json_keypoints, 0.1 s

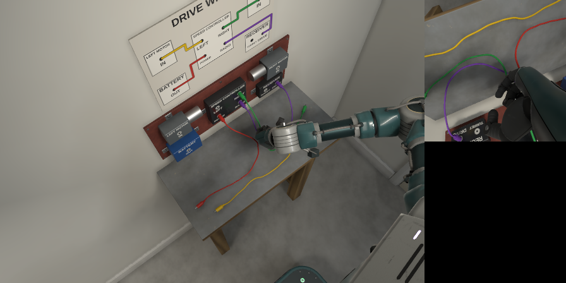R 552 -264 141, 62 -67 -41, 8 57 -82, 11, tips 17 28 106, 18 66 107, 6 43 75, -10 40 66, -21 39 60. Base. Camera 180 146 1112, 42 -19 -89, -60 -79 -12
{"arm": {"points": [477.3, -184.0, 190.2, 550.7, -273.0, 153.8, 553.1, -255.1, 128.2], "thumb": [17.2, 28.2, 106.1], "index": [17.8, 65.8, 107.5], "middle": [6.4, 43.2, 74.6], "ring": [-10.0, 39.8, 65.9], "little": [-21.1, 39.3, 59.6]}, "base": [0.0, 0.0, 0.000]}

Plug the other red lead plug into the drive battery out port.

{"arm": {"points": [478.5, -124.8, 216.0, 527.6, -217.5, 155.7, 533.9, -195.1, 134.6], "thumb": [17.7, 27.5, 106.4], "index": [16.9, 66.5, 107.3], "middle": [6.4, 43.2, 74.7], "ring": [-10.1, 39.7, 65.8], "little": [-20.9, 39.1, 59.7]}, "base": [0.2, 0.0, 0.000]}
